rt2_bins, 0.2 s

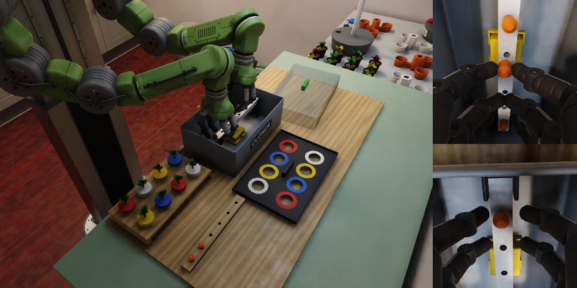R 426 114 91, 0 -1 -100, -100 1 0, 29, tips 18 -22 146, 18 23 146, -18 23 146, -18 -23 147. L 427 216 131, 1 -21 -98, 100 1 0, 11, tips 18 13 146, 18 -14 146, -18 -6 147, -18 6 146. Base. Camera 857 -464 774, -43 56 -71, 82 58 -3

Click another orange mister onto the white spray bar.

0 128 128 128 128 128 128 196 128 128 128 128 128 128 128 128 128 128 128 128 128 128 128 128 128 128 255 128 128 128 128 128 128 128 127 129 128 128 128 128 128 128
